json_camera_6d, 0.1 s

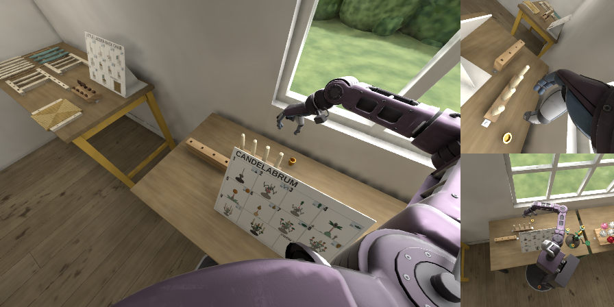R 209 -89 595, 4 63 78, -78 -46 42, 46, tips 12 10 104, 20 68 105, 5 68 105, -8 34 55, -18 33 50. Base. Camera 698, 0 -57 -82
{"arm": {"position": [0.209, -0.089, 0.595], "rotation": [-0.624, 0.625, -0.470, -0.781, -0.465, 0.418], "gripper": 0.046, "thumb": [0.012, 0.010, 0.104], "index": [0.020, 0.068, 0.105], "middle": [0.005, 0.068, 0.105], "ring": [-0.008, 0.034, 0.055], "little": [-0.018, 0.033, 0.050]}, "base": [0.000, 0.000, 0.000]}

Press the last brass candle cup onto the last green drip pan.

{"arm": {"position": [0.210, -0.089, 0.595], "rotation": [-0.624, 0.625, -0.470, -0.780, -0.465, 0.418], "gripper": 0.046, "thumb": [0.013, 0.010, 0.104], "index": [0.020, 0.069, 0.105], "middle": [0.005, 0.068, 0.105], "ring": [-0.008, 0.033, 0.055], "little": [-0.018, 0.033, 0.049]}, "base": [0.000, 0.000, 0.000]}
